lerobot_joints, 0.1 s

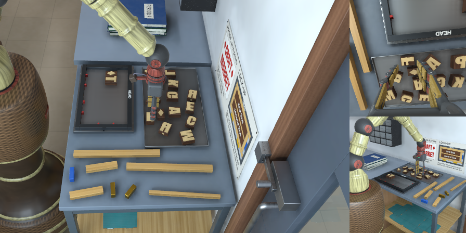R joints 8 25 28 84 0 43 -6, 640 -83 71, 0 0 -100, 3 100 0, 57. Torso joints 250. Base. Camera 573 -1047 1197, 10 63 -77, 99 -5 9
{"j1.pos": 7.9, "j2.pos": 24.8, "j3.pos": 28.2, "j4.pos": 84.0, "j5.pos": 0.2, "j6.pos": 42.8, "j7.pos": -6.1, "grip.pos": 43, "t1.pos": 249.7, "forward.pos": 0.0, "left.pos": 0.0, "turn_left.pos": 0.0}

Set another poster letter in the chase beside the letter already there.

{"j1.pos": 7.9, "j2.pos": 24.6, "j3.pos": 28.6, "j4.pos": 84.5, "j5.pos": 0.1, "j6.pos": 42.1, "j7.pos": -7.1, "grip.pos": 43, "t1.pos": 249.7, "forward.pos": 0.2, "left.pos": 0.0, "turn_left.pos": 0.0}
